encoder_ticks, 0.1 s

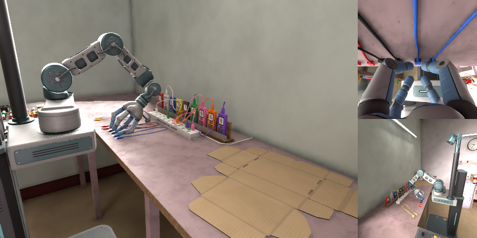R joints -81 85 52 93 18 83 115, 306 116 38, -76 2 -65, -48 -70 54, 31, tips 0 -25 157, 26 0 158, 0 25 157, -25 0 158. Torso joints 579. Base. Camera -42 -921 416, 54 79 -30, 83 -56 1
1132,3010,2645,3110,2252,2993,3360,31,0,-25,157,26,0,158,0,25,157,-25,0,158,579,0,0,2048

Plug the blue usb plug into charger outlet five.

1136,3007,2668,3099,2243,2988,3371,32,0,-25,157,25,0,158,0,25,158,-26,0,158,579,0,0,2048
